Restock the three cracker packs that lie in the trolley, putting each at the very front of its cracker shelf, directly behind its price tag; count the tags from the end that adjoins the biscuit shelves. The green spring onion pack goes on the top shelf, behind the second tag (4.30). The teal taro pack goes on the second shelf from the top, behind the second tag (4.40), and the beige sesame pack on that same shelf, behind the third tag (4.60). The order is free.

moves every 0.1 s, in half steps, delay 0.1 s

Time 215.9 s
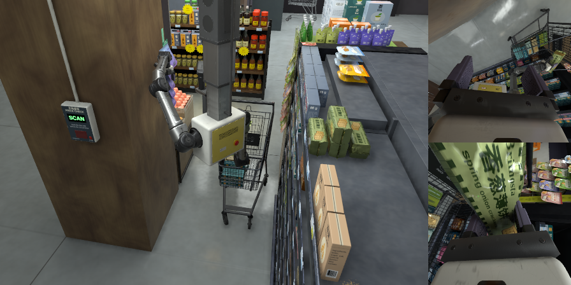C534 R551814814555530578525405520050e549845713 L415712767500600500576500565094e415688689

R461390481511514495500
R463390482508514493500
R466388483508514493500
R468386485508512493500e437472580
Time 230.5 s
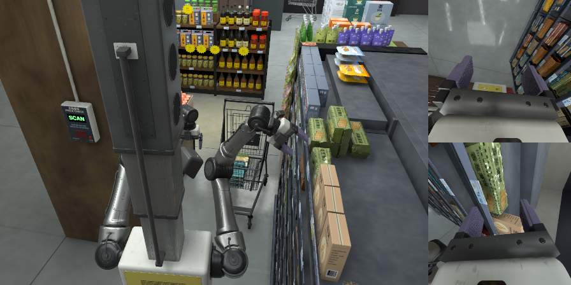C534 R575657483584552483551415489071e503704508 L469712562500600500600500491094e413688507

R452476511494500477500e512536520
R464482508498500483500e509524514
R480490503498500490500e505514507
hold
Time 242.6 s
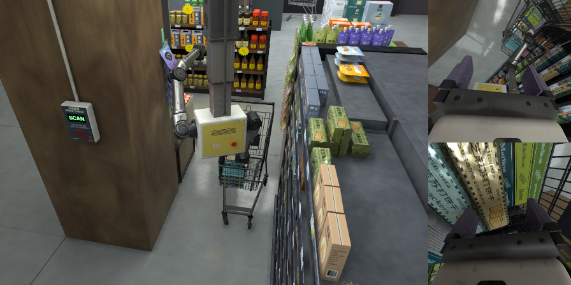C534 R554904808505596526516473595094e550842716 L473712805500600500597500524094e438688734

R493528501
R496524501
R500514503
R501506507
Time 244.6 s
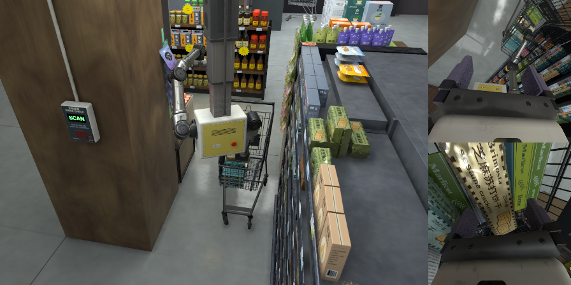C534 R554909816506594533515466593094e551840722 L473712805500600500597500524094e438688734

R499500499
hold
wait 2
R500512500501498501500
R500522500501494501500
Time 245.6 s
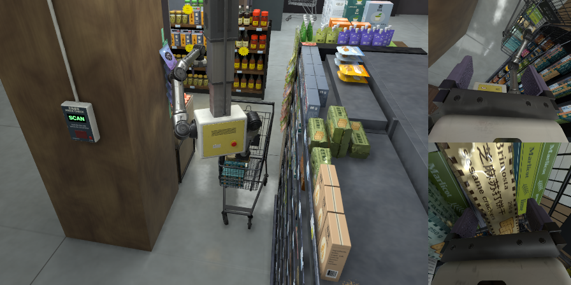C534 R553914816504594534511466593094e552840724 L473712805500600500597500524094e438688734

R501512499501496501500
hold
R499500501
R499500501500500500460
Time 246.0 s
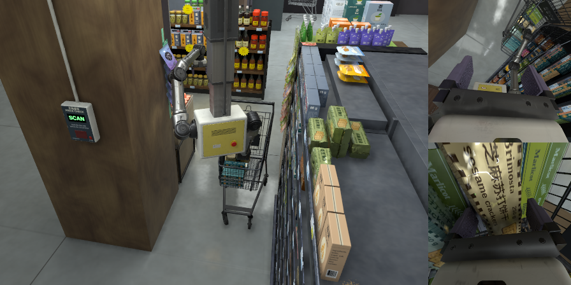C534 R553917815503594534508465593094e554840725 L473712805500600500597500524094e438688734

R500500500500500500460
R500500500500500500460
hold
R500500500500500500460
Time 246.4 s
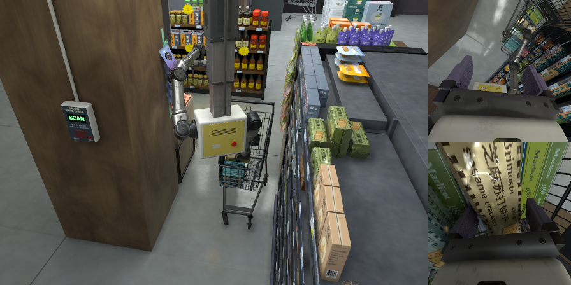C534 R553917816503594534508466594088e554840725 L473712805500600500597500524094e438688734

R500500500500500500468
hold
hold
hold
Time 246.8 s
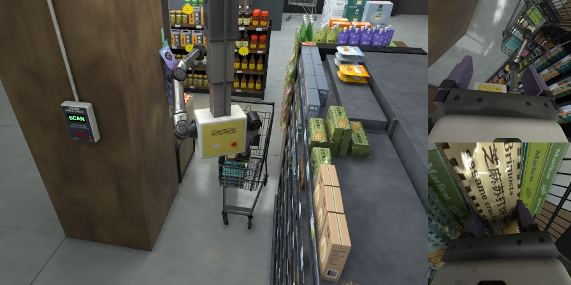C534 R553917816502594534508466594055e554840725 L473712805500600500597500524094e438688734

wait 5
R500498500
hold
R499500501
hold
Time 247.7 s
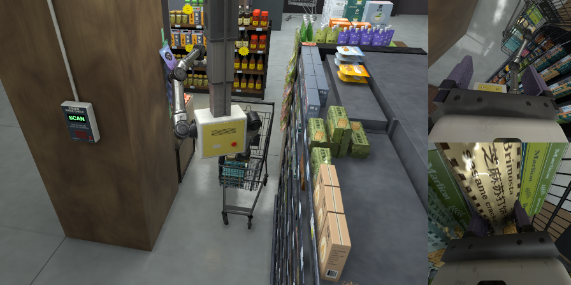C534 R553917816503594535508465593050e554840725 L473712805500600500597500524094e438688734

hold
hold
hold
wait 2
R503476500499500499500
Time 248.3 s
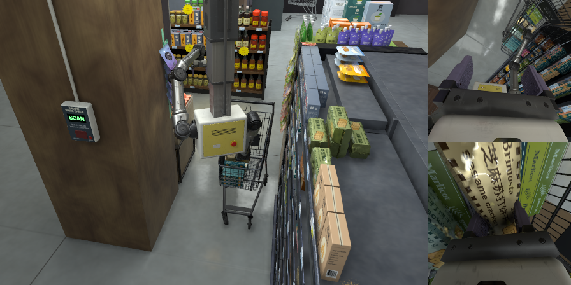C534 R553917816503594534508465593050e553839726 L473712805500600500597500524094e438688734

R504452499
R506432500e491508473
R507424499e490506474
R508416500501500499500e492506477
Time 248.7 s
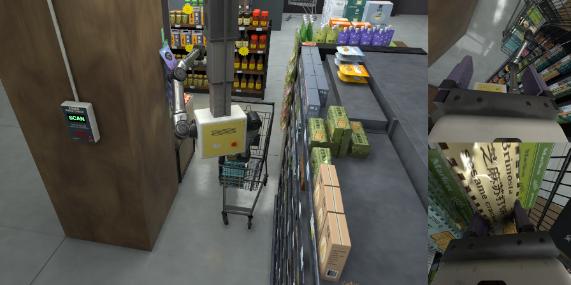C534 R554907815503594534508466594050e553841722 L473712805500600500597500524094e438688734

R510416502504502496500e494506479
R511408503510506488500e489506477
R515396505516510482500e487504477
R524388505519512479500e488502478
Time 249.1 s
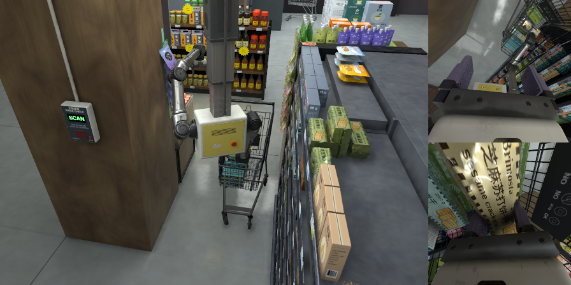C534 R556889816509592538509461592050e551842717 L473712805500600500597500524094e438688734

R530388505519512479500e491502484
R535388503521512478500e495502489
R537390501521514478500e496502493
R537388498520514481500e497500497
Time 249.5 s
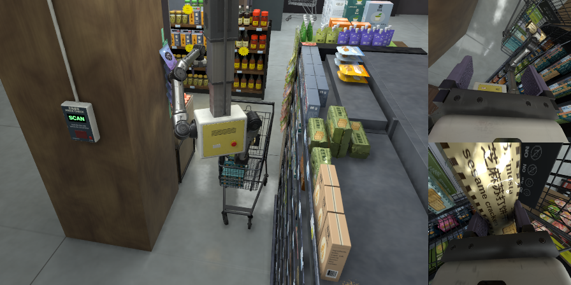C534 R562866816526583549510447584050e549842713 L473712805500600500597500524094e438688734

R535386497520516481500
R536386494522516479500
R533386491522518479500
R529388487520518481500
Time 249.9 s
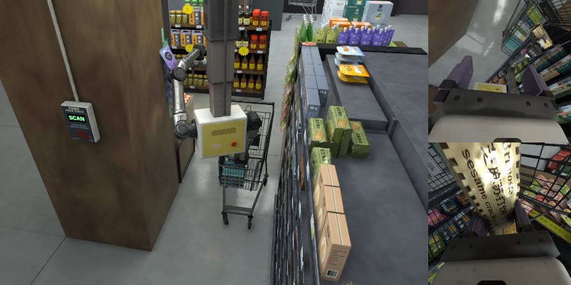C534 R569842815543570557510434574050e549842713 L473712805500600500597500524094e438688734

R526386484520518481500
R523386481519518482500
R521384478520520484500e486492526
R518386475522520485500e482488531
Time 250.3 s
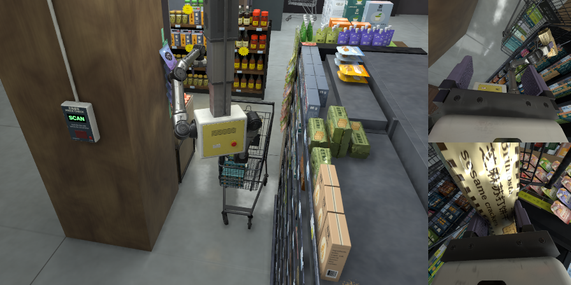C534 R574819811558556559510423563050e548842717 L473712805500600500597500524094e438688734

R514388474520520487500
R514386471519522485500
R514384471517522486500
R512386469519522488500
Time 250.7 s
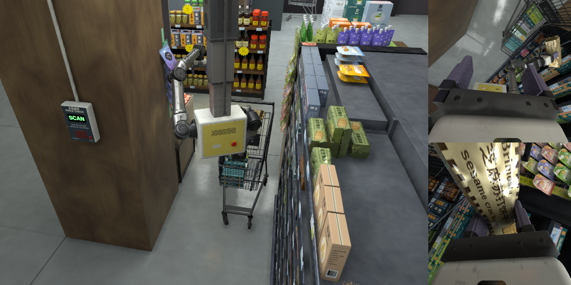C534 R578796805572542556511414550050e545839724 L473712805500600500597500524094e438688734

R511388468519522488500
R511388465517520489500
R510388464516520491500
R511388462516520491500
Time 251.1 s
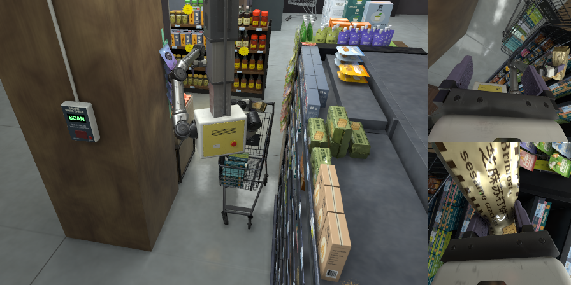C534 R580773797582530549511408537050e543833736 L473712805500600500597500524094e438688734

R510390461516522491500e496450575
R511390459516520491500e499442578
R511390457514520492500e496434578
R511392454514520495500e486426573
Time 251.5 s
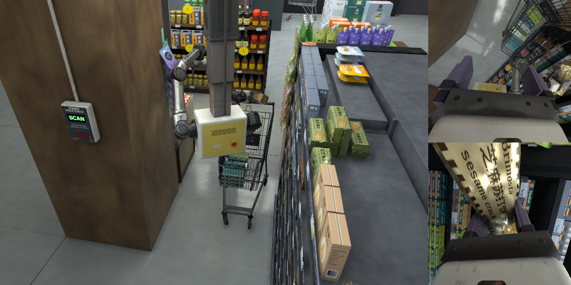C534 R582750789590520540510404525050e541823752 L473712805500600500597500524094e438688734

R509394451514520495500e460418562
R509398448513518496500e456414558
R509400445511518498500
R510398441511518498500
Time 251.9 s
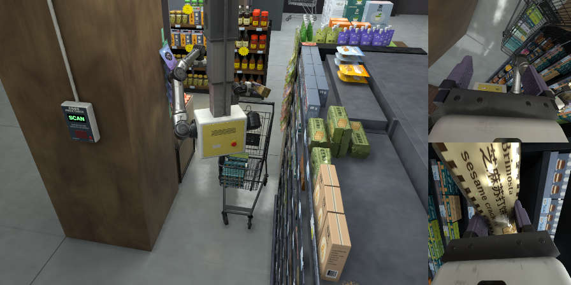C534 R584729778595515529511402515050e534806765 L473712805500600500597500525094e438688734

R509400439511516498500
R508406438511516498500e497398547
R505416441510514499500e504404540
R506434453508512500500
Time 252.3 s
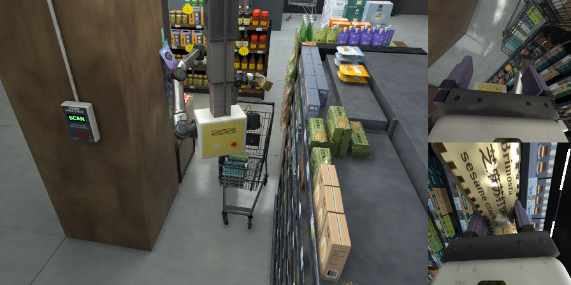C534 R585709766597513519512401506050e532785777 L473712805500600500597500524094e438688734

R504454469506508500500
R501476483
R499492493501502499500
hold
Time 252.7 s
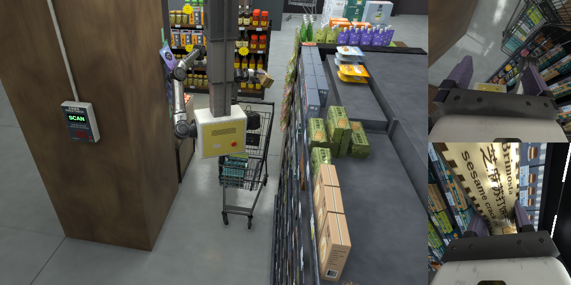C534 R586701760598513514513401503050e532772781 L473712805500600500597500524094e438688734

R501500501
hold
hold
hold
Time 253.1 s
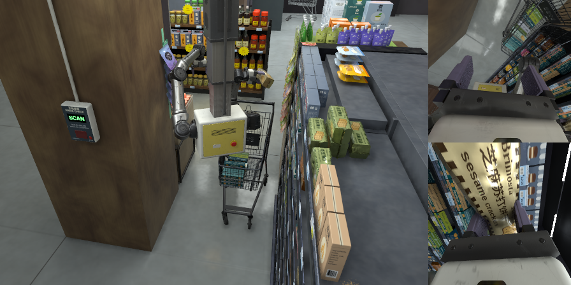C534 R586701760598513514512401502050e532772781 L473712805500600500597500524094e438688734

hold
hold
hold
B499501500
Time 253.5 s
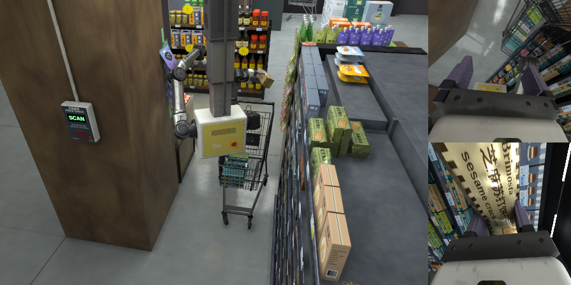C534 R586701760598512514512401502050e532772781 L473712805500600500597500524094e438688734

B496502499
B492503499
B488505498
B485508497
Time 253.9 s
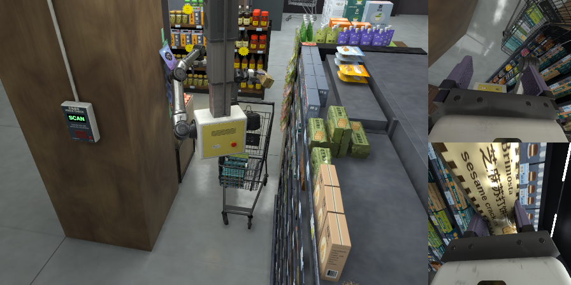C534 R586701757598512514512401502050e532772779 L473712803500600500597500524094e438688733

B482510497
B478511496
B474512496
B470514495
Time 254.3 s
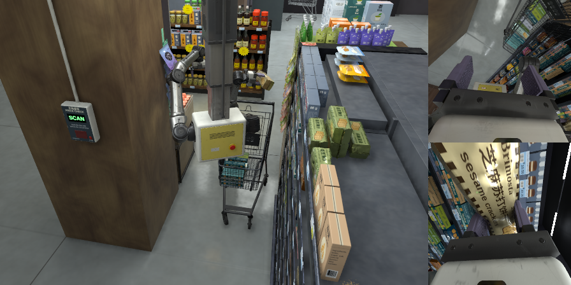C534 R585701748598513513512401502050e531772771 L472712795500600500597500523094e437688726

B466515494
B463517493
B461518493
B457520493
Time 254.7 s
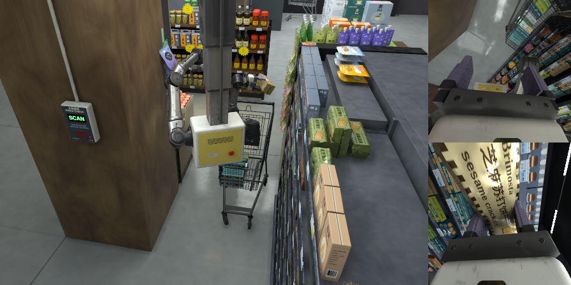C534 R583701731599512511512401502050e530772756 L472712780500600500598500522094e435688712

B454521493
B450522492
B448522491
B445523490
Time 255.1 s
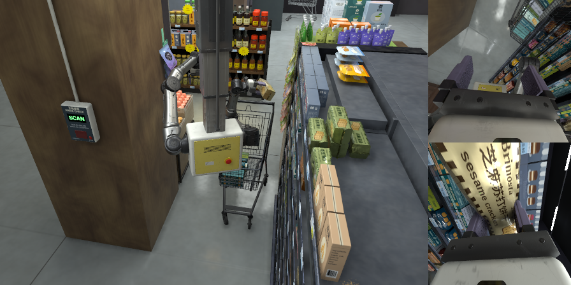C534 R581701709599513509512401502050e528772735 L470712760500600500598500519094e432688694

B443524490
B439525490
B437525490
B435526489
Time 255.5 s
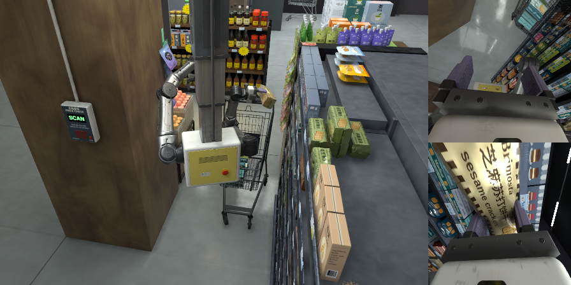C534 R578701681599513506513401501050e526772709 L469712735500600500599500517094e429688671

B434526489
B431526489
B429526489
B428526488
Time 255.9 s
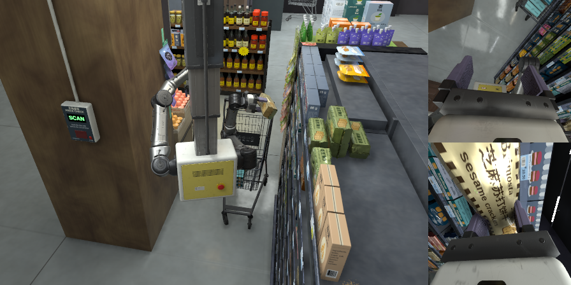C534 R574701649599513503513401501050e523772680 L467712706500600500599500513094e425688644

B427525488
B426525488
B424525488
B423524487
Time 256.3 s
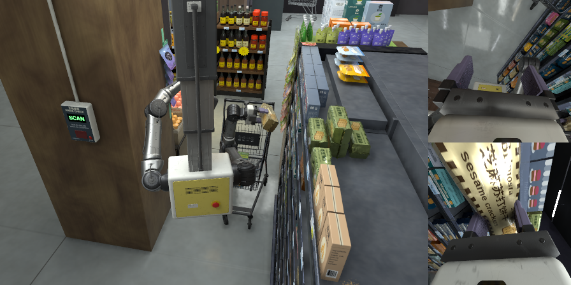C534 R570701614599512500512401500050e521772647 L465712676500600500599500510094e421688614

B423524487
B423523487
B424522488
B423522488
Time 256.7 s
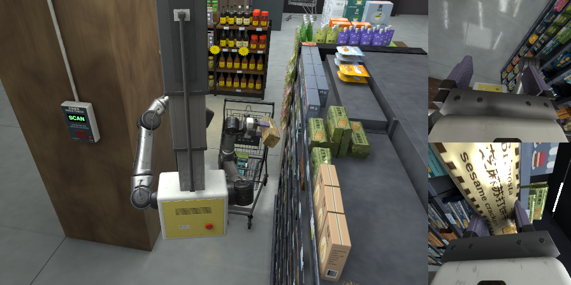C534 R566701578599513496513401500050e518772613 L463712643500600500600500506094e417688584

B424521488
B424519488
B425519488
B426518488
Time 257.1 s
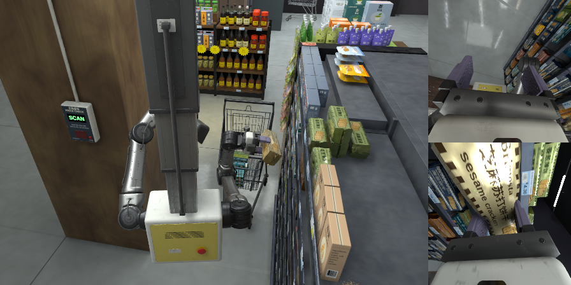C534 R562701543599513493513401499050e515772579 L462712612500600500600500503094e413688554

B428517489
B429516489
B431515489
B432514489
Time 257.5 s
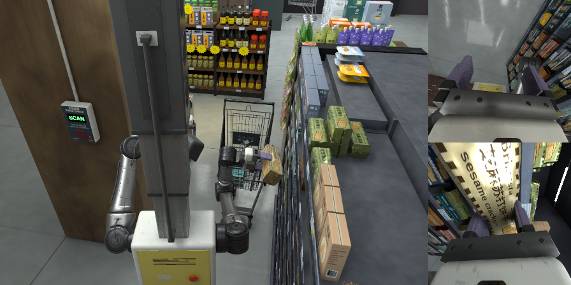C534 R558701510599513489513401499050e512772548 L460712582500600500600500500094e409688526

B435513490
B438512490
B440511491
B442510491
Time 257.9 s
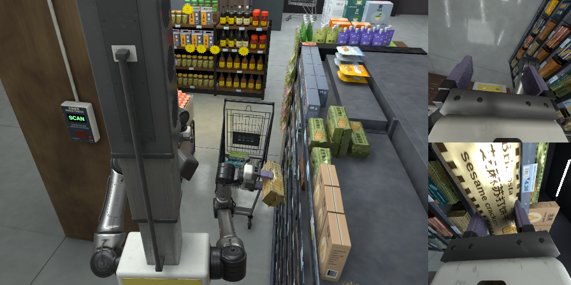C534 R555701481598513486512401499050e509772519 L459712555500600500600500497094e406688500

B446509492
B449508492
B452508492
B455507493
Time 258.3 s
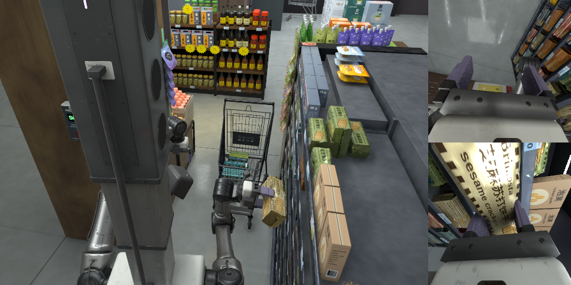C534 R552701456598513484512401498050e507772495 L457712533500600500600500494094e404688479

B459506493
B462505494
B466505495
B470504496
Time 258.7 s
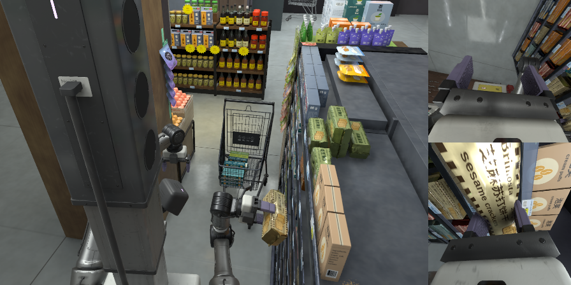C534 R549701438598513482512401498050e505772477 L457712516500600500600500492094e402688462

B474503496
B478503496
B481503497
B485501498
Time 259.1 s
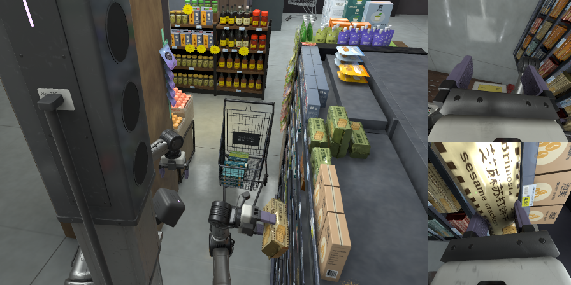C534 R548701426597512481512401498050e504772465 L456712506500600500600500491094e400688452

B490501498
B494501499
hold
hold
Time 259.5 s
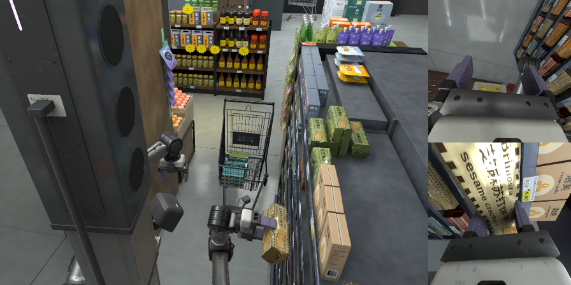C534 R547701422597513481512401498050e504772460 L456712502500600500600500491094e400688447

hold
hold
hold
hold
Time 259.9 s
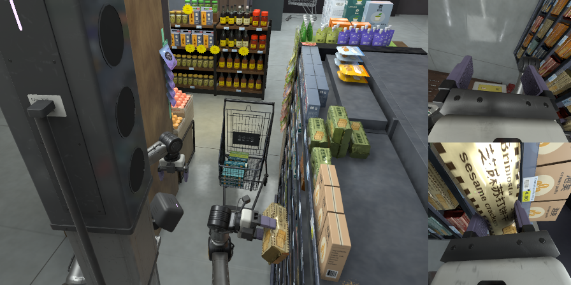C534 R547701422597513481512401498050e503772460 L456712502500600500600500491094e400688447

hold
hold
hold
hold
hold
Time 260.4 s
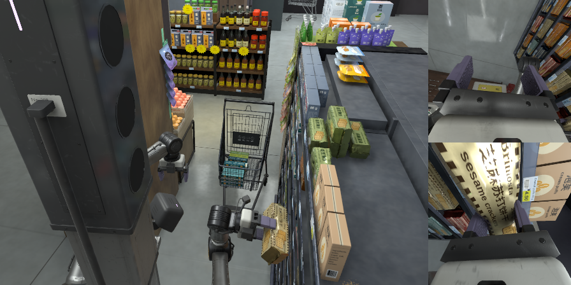C534 R547701422597513481512401498050e503772460 L456712502500600500600500491094e400688447

hold
hold
hold
hold
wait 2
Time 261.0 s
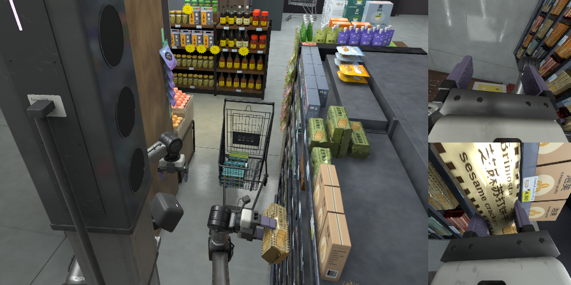C534 R547701422597512481512401498050e503772460 L456712502500600500600500491094e400688447

hold
hold
hold
hold
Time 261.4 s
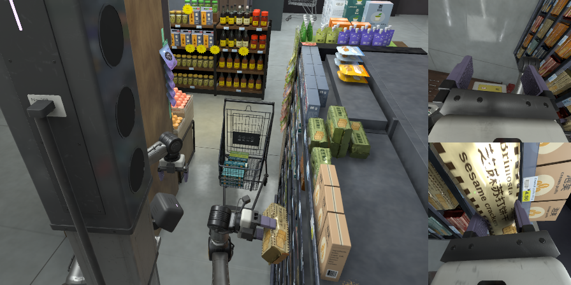C534 R547701422597512481512401498050e503772460 L456712502500600500600500491094e400688447

hold
hold
hold
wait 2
R522508498502500505500
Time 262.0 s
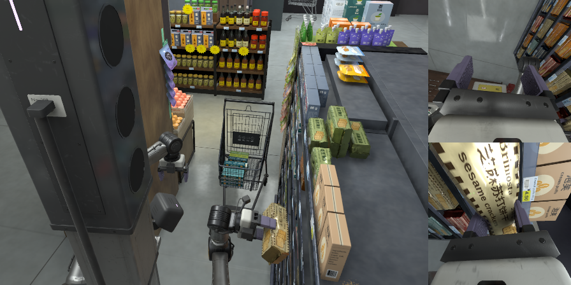C534 R547701422597512481512401498050e503772460 L456712502500600500600500491094e400688447

R547520497504500513500
R574532496504502522500
R587538493504502527500e543490500
R588538492505500525500
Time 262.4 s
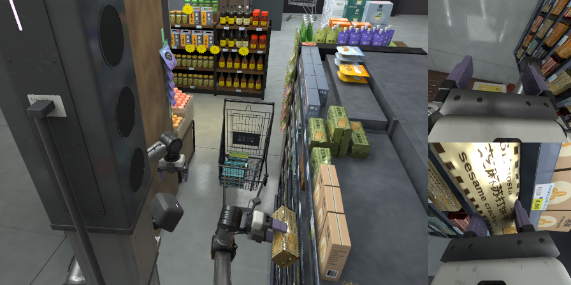C534 R558706422595524480524403496050e506771460 L456712502500600500600500491094e400688447

R580534490505500521500
R573534490505500521500
R566534489505500521500
R553532489505500521500
